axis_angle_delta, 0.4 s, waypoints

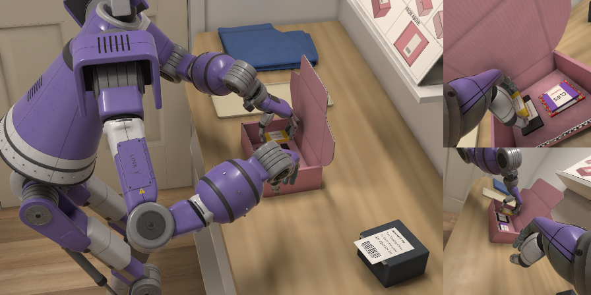R 421 -221 883, 9 15 -99, 49 85 17, 15, tips 15 32 125, 21 62 125, 4 62 125, -13 63 122. L 480 39 823, -1 0 -100, -100 -6 1, 61, tips 16 -10 124, 21 -86 125, 4 -86 125, -13 -85 122. Base. Camera 56 -1505 2023, 14 78 -61, 99 -17 0

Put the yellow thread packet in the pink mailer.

right position: 0.0 0.0 0.0; gripper: 1.5; thumb: 0.0 0.0 0.0; index: 0.0 0.0 0.0; middle: 0.0 0.0 0.0
left position: -0.1 0.0 -4.3; rotation: -0.72 -0.67 -0.20 0.3; gripper: 4.6; thumb: 0.0 -0.8 0.0; index: 0.0 0.5 0.0; middle: 0.0 0.2 0.0; ring: 0.0 0.3 0.0
